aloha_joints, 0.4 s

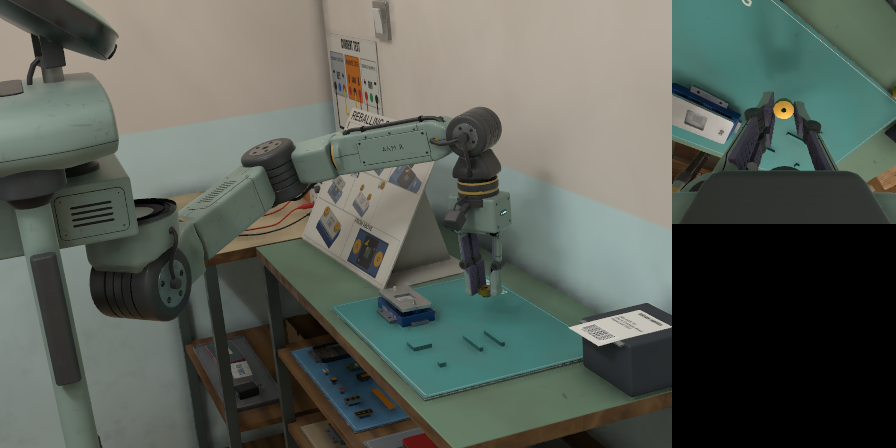R joints -47 101 80 93 -101 -99 -81, 758 -7 70, 1 0 -100, 54 -84 0, 24. Torso joints 582. Camera 111 -1446 638, 26 92 -27, 95 -30 -11
[-0.812, 1.755, 1.403, 1.617, -1.760, -1.724, -1.406, 0.20, 0.582]

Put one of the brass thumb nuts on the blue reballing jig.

[-1.038, 1.799, 1.382, 1.780, -1.831, -1.706, -2.037, 0.17, 0.582]
